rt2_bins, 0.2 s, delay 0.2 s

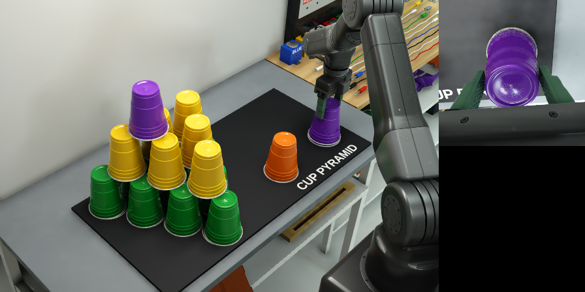R 544 -409 114, 0 0 -100, 0 -100 0, 70. Base. Camera -198 806 1143, 53 -55 -65, -70 -71 2

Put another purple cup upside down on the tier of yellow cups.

0 128 129 151 128 128 128 100 128 128 128
